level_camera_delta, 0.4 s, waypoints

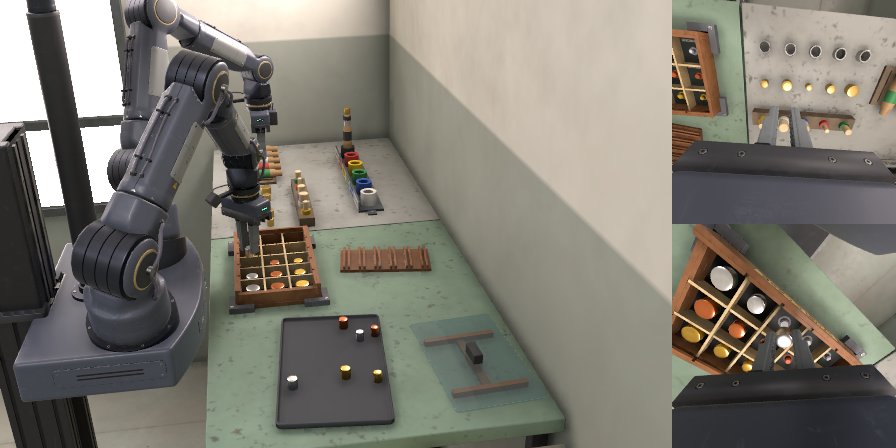R -218 763 1503, 0 100 0, -79 0 61, 21. L -210 655 1820, 0 100 0, -13 0 99, 14. Base. Camera 840, -1 43 90, 100 3 0

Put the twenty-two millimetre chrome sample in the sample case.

R500503501500500500479 L500500500500500500500 B500500500
